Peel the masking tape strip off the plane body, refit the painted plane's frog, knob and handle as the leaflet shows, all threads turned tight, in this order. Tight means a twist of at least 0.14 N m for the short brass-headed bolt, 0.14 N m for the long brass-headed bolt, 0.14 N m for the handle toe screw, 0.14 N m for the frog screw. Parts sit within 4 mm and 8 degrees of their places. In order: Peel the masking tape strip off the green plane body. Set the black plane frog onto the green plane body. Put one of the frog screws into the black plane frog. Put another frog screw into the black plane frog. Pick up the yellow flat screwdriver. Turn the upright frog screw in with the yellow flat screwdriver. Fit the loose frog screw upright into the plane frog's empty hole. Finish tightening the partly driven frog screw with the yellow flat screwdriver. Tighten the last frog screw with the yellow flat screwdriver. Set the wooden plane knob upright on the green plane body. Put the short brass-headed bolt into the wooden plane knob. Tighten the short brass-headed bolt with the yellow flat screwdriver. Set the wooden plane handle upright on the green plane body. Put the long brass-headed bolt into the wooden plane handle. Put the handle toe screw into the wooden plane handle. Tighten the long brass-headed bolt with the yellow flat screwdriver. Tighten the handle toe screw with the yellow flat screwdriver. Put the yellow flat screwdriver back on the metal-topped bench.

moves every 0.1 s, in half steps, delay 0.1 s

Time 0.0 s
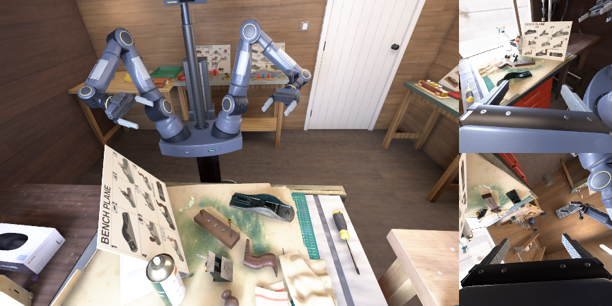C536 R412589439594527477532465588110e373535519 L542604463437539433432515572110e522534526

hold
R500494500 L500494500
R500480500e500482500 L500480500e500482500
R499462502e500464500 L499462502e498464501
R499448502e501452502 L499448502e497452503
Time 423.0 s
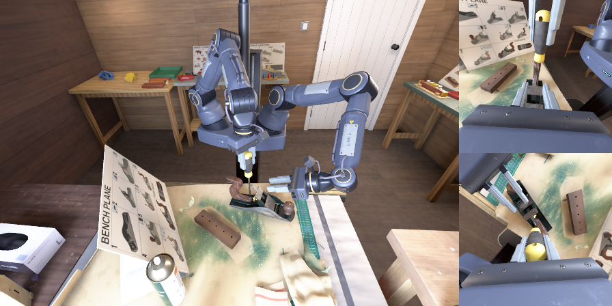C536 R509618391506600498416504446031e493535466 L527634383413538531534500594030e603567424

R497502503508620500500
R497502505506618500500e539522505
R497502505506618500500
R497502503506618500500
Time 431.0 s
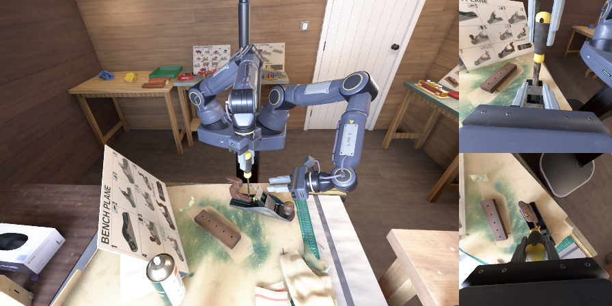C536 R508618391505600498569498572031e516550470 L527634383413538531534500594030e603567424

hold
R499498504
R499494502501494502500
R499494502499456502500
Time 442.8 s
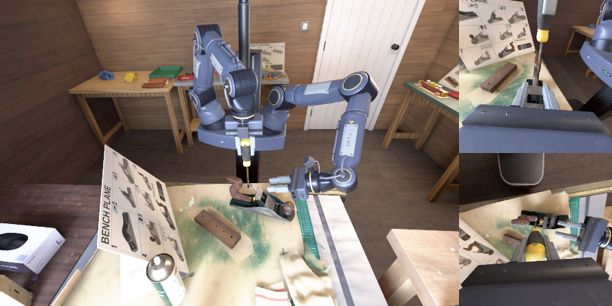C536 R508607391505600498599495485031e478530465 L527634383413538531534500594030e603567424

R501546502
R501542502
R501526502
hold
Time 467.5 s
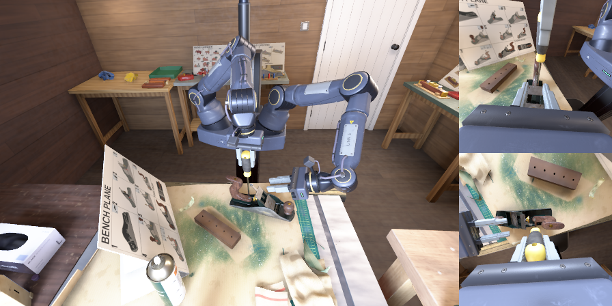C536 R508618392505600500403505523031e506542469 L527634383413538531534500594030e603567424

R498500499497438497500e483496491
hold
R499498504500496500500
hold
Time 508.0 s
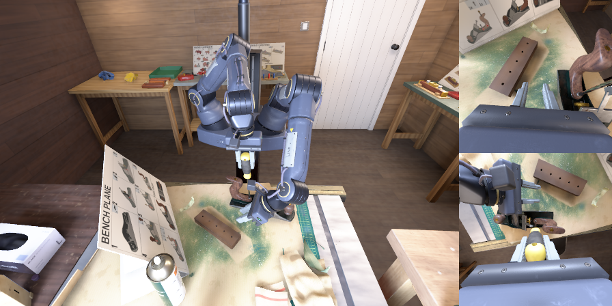C536 R508619390507600499403507523031e502540467 L501656367437574523534500594030e553561412

R499500504501518498500
R499500504502516499500
R499500502504518499500
R499500502504518499500
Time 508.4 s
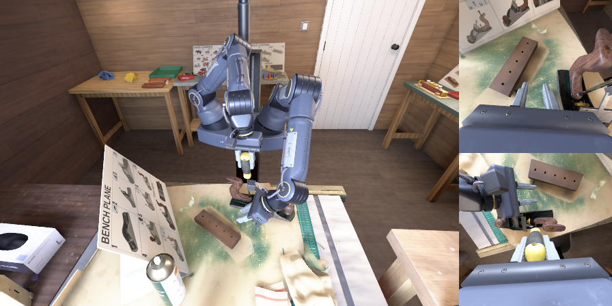C536 R508619390507600499406507534031e503541468 L501656367437574523534500594030e553561412

R499498502500500500500
hold
hold
hold
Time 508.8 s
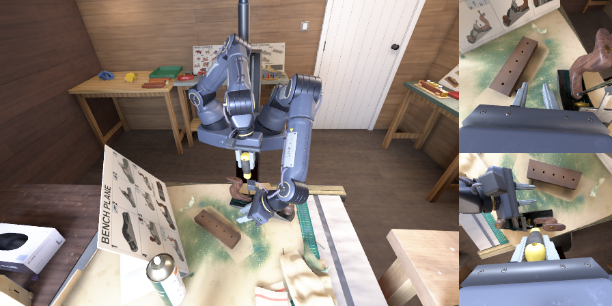C536 R508619390507600499407507536031e503541468 L501656367437574523534500594030e553561412

hold
R499498502500506500500
R499500502500514500500
hold
R499500502500506500500
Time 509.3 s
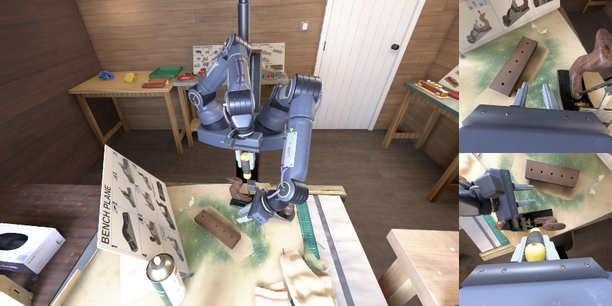C536 R508619390507600499409507540031e503541468 L501656367437574523534500594030e553561412

hold
hold
R497494503500494500500 L525472493499500498526
R497486503500488500500 L551444483499500496500e508472514
R497468503 L573420478495502489500e504452526
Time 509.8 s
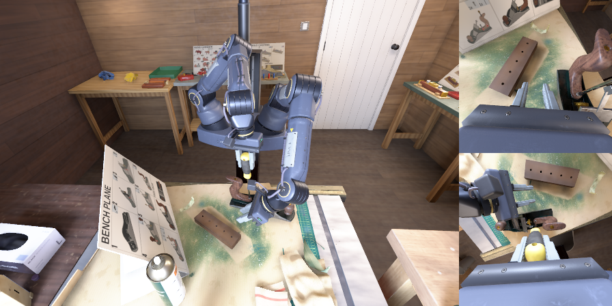C536 R508619390507600499408507540031e503541468 L502654367437574523534500594030e554560412

R497450505 L572412489492506481500e491444532
R497442505498504501500 L569400500489506478500e485430546
R497440505 L560398518489506476500e473426558
R497436505501506502500 L551394533488506474500e469422572
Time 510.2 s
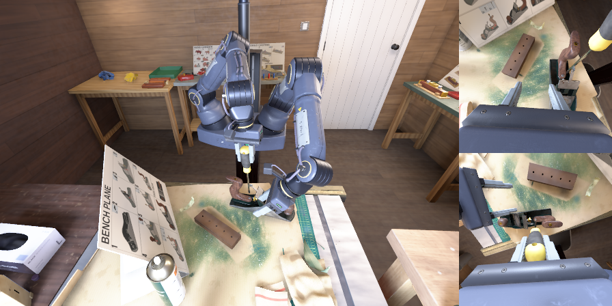C536 R508611390507600499407507537031e502538469 L517637364446582520536501593056e553548420

R497434505501506502500 L544392543490506474500e467426579
R497436505499506502500 L541396546491506478500e470436576
R497440503496500501500 L536402544492506481500e475446570
R491456498491482505500 L528416540495504489500e484460557
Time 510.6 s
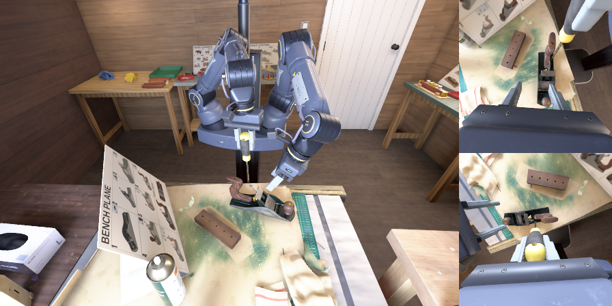C536 R507598391505600498409506541031e500536471 L527615371461591516540501592056e547532435

R485476492481462508500 L520432532498502494500e495472541
R490504486471444509500 L512464519
R499518484464430506500 L505484509
R508524485463426503500e481470541
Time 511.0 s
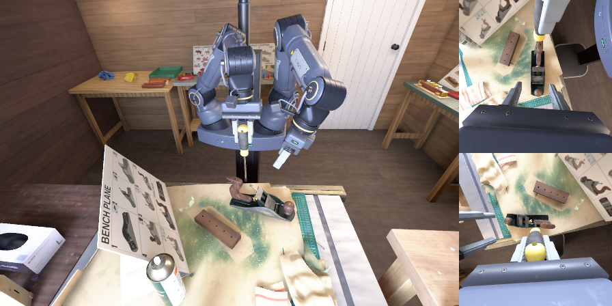C536 R506593389503599487402506517031e498532475 L532602377466593514541501591056e546526445

R513522486462426497500e467466535
R517520489460426493500e444464521
R521518492463426488500e422466504
R525516493466424483500e403476483
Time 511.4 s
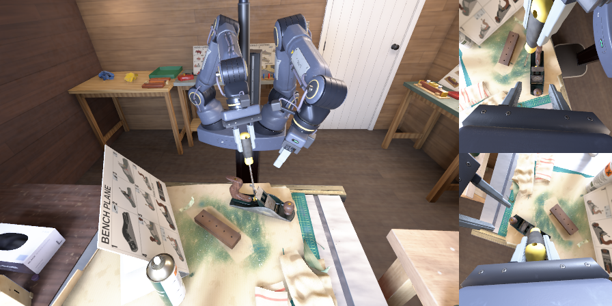C536 R508598386517592466407504464031e491525482 L532602377466593514541501591056e546526445

R527516494468426478500e394490460
R534522494471426473500e393506440
R538526493475430472500e407524425
R540534488481450478500e447536428
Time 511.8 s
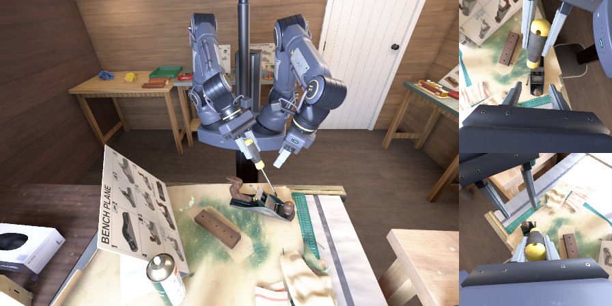C536 R515602384549579464439503421031e472523475 L532602377466593514541501591056e546526445

R540538486490476488500
R529528493
R512510499
hold
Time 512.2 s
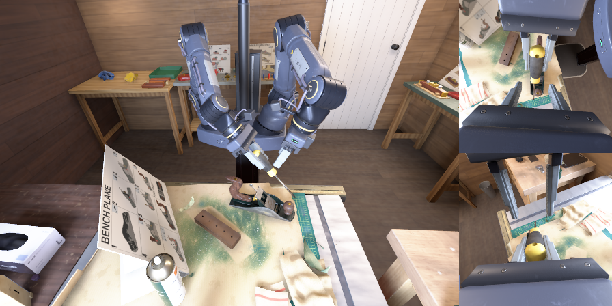C536 R522610381564571472459501409031e466528464 L532602377466593514541501591056e546526445

hold
L489522505
L482546510
L476556511
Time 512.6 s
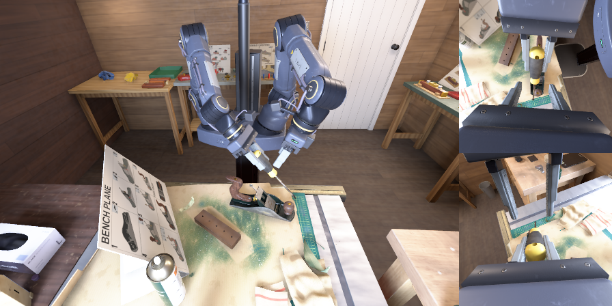C536 R522610381564571471459501409031e466529464 L532603378466593514541501591056e546526445

L478552511500500500500
L483542511
L486532510
L493516506
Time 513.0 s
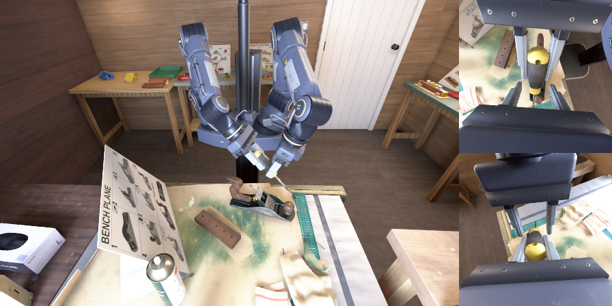C536 R522610381564571471459501409031e466529464 L527614379466593515542501591056e543528443

L497504503500500500500
hold
L501498502
hold
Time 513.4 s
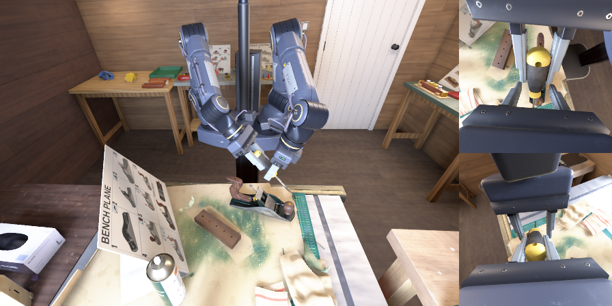C536 R522610381564571471459501409031e466529464 L526616380466593515542501591056e542528442

hold
L499498502500500500460
L499498502500500500460
L499498502500500500460
hold
L499498502500500500460
L499498502500500500467
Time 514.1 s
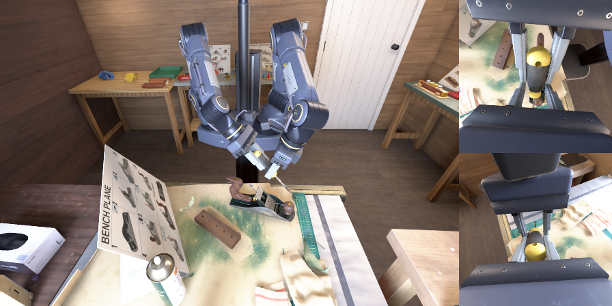C536 R522610381564571471459501409031e466529464 L526616380466593515542501591033e542528442

hold
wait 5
R499498502499500498523
hold
hold
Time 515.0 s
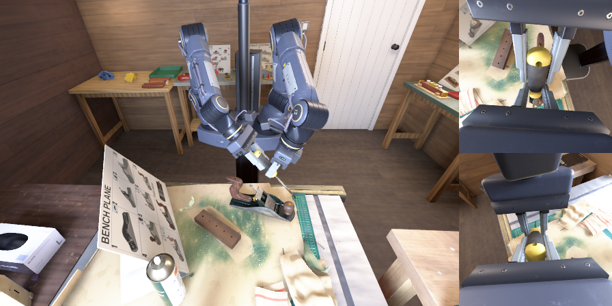C536 R522610381565571472459501409031e466529464 L526616380466593515542500591027e542528442

R501498502 L501498504
hold
R501498504500500500500
hold
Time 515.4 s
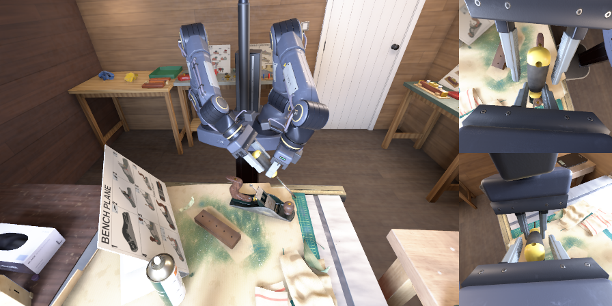C536 R522610381565571472459501409054e466529464 L526616380466593515542500591027e543528442

hold
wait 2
R473472514
R445448531
R422444554
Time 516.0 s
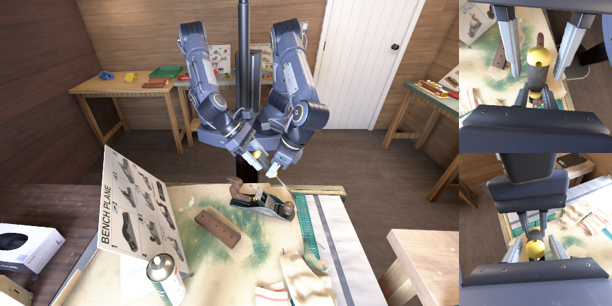C536 R519606383565571472459501409054e465528465 L527617380466593515542500591027e543528442

R416464575502500499500 L502498501500496500500
R420490588 L528498488499480496500
R427510592 L553498476498460494500
R441520582e462484555 L559498472498440492500
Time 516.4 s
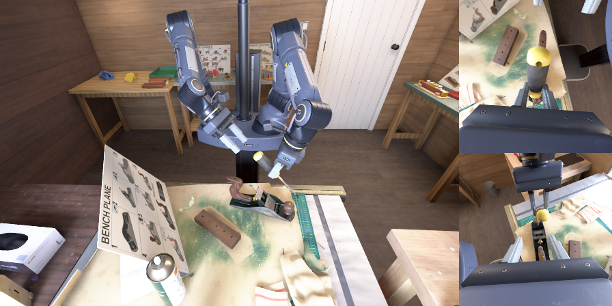C536 R502601397565571472459502409054e453520479 L530616378466593512533500594027e543528442

R457518565 L550500477497428490500
R474512539 L544502479499420488500
L542502481500420487500e465498517
L539504482502422487500
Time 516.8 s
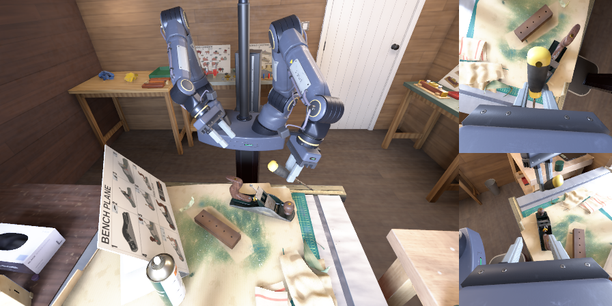C536 R494604408565571472459502409054e446518488 L540617373471596495482500598027e543526445

L537506485503420489500
R501498504 L536508487505420490500
R501498504 L535506490508422491500
L535506490508422491500
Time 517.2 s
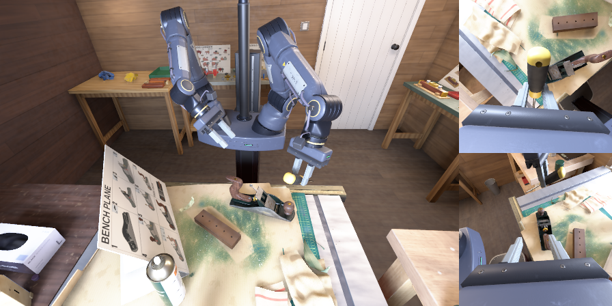C536 R494604408565571472459502409054e446518488 L548619370485598485431500573027e534528446

L535508490508420491500
L533508490510418493500
L531508493512420497500
L531510493512420499500
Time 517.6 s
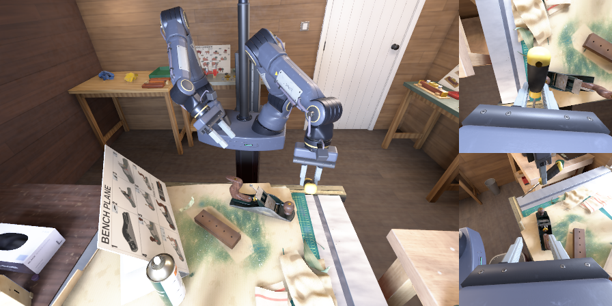C536 R494604408565571472459502409054e446518488 L555620367498599488403501524027e524535442

L532510495510420499500
L529510493511420501500
L525510495511420503500
L525510495512418505500
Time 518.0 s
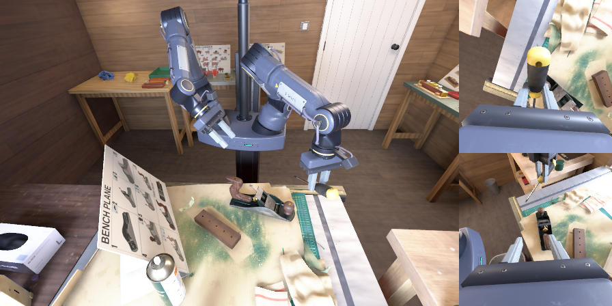C536 R494604408565571472459502409054e446518488 L561623366502600496405501468027e520544434

L525510495510420505500
L525508495509418508500
L525508493507418508500
L524510491505420509500
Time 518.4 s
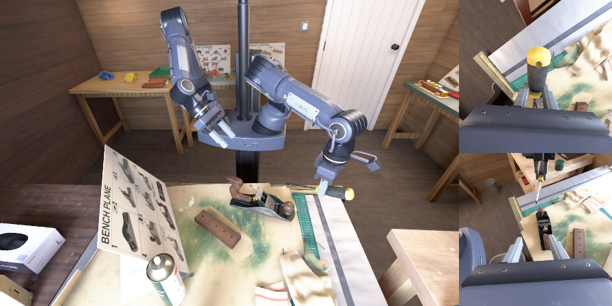C536 R494604408565571472459502409054e446518488 L566625364497600503439501421027e523551426

L522510491505422509500
L524508489503420512500
L524508489501420512500e522520477
L526510488500420513500
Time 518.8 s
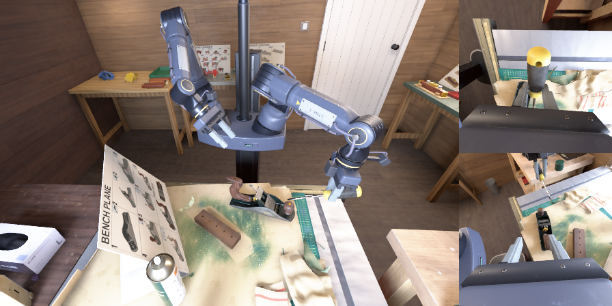C536 R494604408565571472459502409054e446518488 L571627362488599502491501400027e528555421

L526512488499420511500
L527512486497420509500
L525514486495420510500
L527516486493420511500
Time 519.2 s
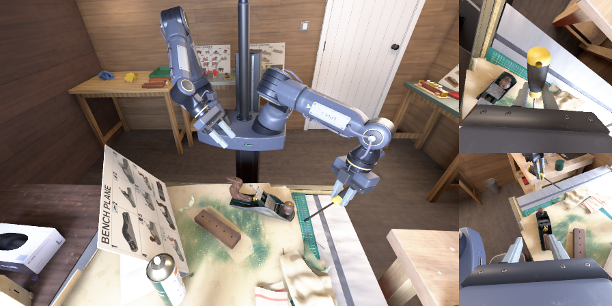C536 R495604408565571472459502409054e446517488 L577630359482598492547501412027e532558418

L527518486492420509500
L529524485492420507500e488522493
L527528486491422505500
L528538488489422505500
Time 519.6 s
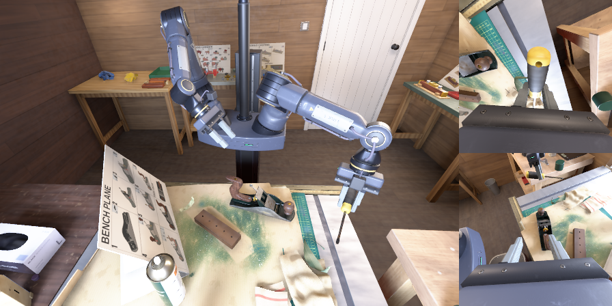C536 R495604408565571472459502409054e446517488 L583635355486596477587501451027e531561417

L526550490488428503500
L519574494492452502500
L510590497498480501500e498554480
L504590501e506556477
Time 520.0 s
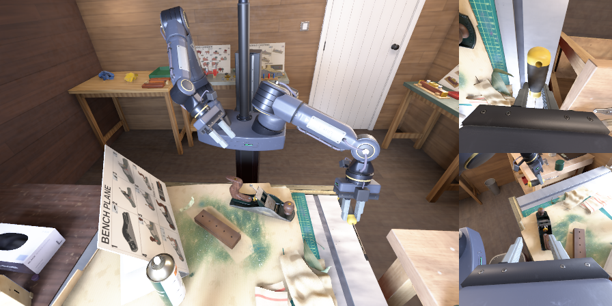C536 R494604408565571472459502409054e446517488 L587648353496594467600502491027e528567415

L501572502
L501552502
L499538502
L501522502
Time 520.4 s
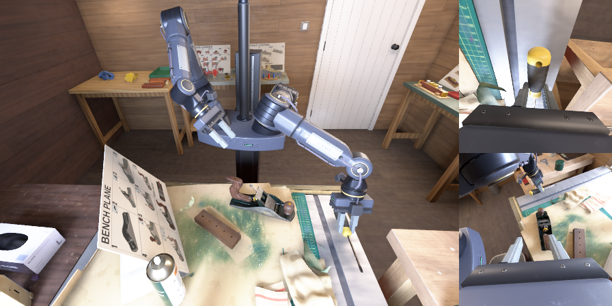C536 R495604408565571472459502409054e446518488 L588662353496594467600502492027e529576411

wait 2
L499496502
L499498502
L499500502
L499502502
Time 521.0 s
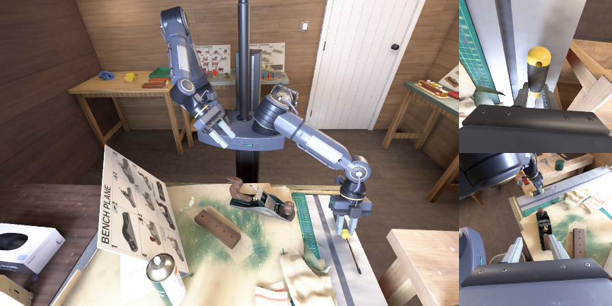C536 R495604408565571472459502409054e446518488 L588664353496594467600502492027e529578411

L501504502
L501504502
L501506502
L499504502
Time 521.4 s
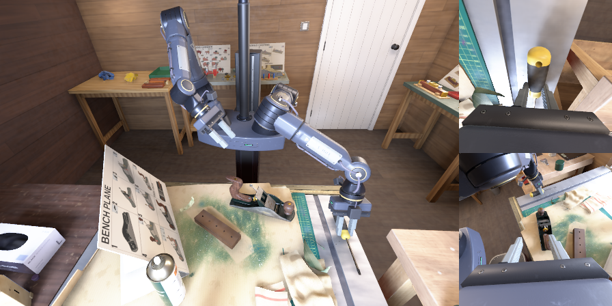C536 R495604408565571472459502409054e446518488 L588666353496594467600502492027e530578411

L501498502
hold
hold
hold
